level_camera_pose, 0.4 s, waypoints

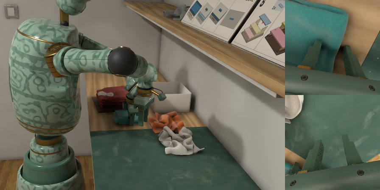R 32 560 1203, 0 100 1, -39 0 -92, 36. L -24 673 1444, -4 97 25, 18 25 -95, 41. Base. Camera 693, 2 35 94, 100 -5 0
R508640551500600501461500408036 L494668611496597525518525405041 B500500500

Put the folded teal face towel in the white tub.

L494669612496596527518527405029
